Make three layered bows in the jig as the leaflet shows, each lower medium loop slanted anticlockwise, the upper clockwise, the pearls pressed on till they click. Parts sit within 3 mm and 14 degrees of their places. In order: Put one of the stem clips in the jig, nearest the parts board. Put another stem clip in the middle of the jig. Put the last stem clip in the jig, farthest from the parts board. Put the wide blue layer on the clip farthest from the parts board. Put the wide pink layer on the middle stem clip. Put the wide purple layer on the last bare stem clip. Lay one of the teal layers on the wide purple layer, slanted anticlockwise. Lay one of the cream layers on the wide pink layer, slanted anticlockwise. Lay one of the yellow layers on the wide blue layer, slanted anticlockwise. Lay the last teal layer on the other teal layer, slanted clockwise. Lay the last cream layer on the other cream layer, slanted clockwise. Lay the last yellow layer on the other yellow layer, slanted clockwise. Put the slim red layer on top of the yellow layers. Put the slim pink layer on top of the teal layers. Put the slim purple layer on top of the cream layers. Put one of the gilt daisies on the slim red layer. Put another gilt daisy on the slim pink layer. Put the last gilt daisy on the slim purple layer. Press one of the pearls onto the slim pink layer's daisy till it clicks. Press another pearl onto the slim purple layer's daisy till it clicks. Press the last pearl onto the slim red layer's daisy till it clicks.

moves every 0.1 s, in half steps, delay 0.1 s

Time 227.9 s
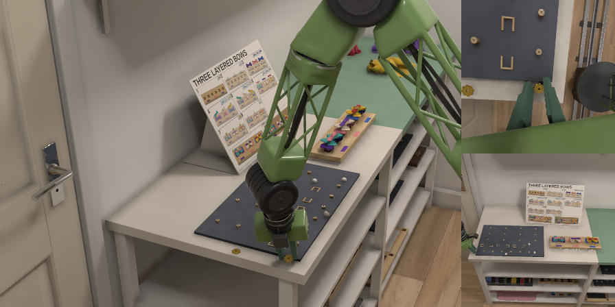C527 R526728566518594530598487484020e556562526

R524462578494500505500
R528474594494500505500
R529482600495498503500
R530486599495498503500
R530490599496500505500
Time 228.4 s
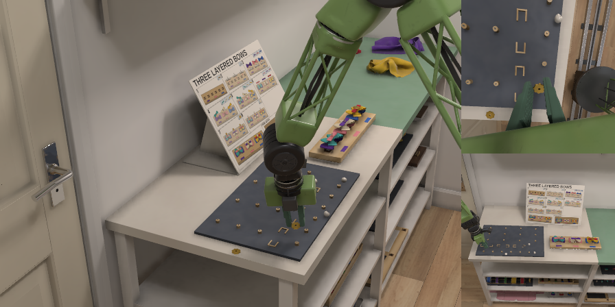C527 R533719587514596524598489485020e570558537

R531490601496500505500
R531490601493500504500
R531490601493500504500
R531490601495498503500
R530488599495498503500
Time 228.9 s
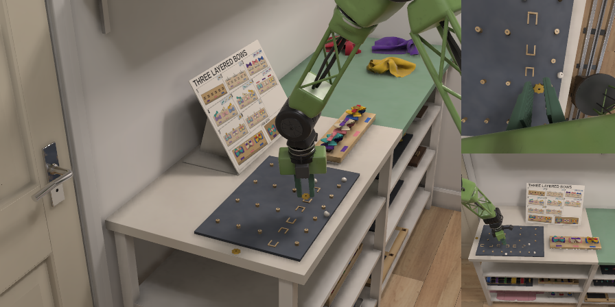C527 R541716615511598517599492485019e580561554

R529490600496500505500
R531490601496500505500
R531490601493500504500
R530490599493500504500
R530492599495498503500
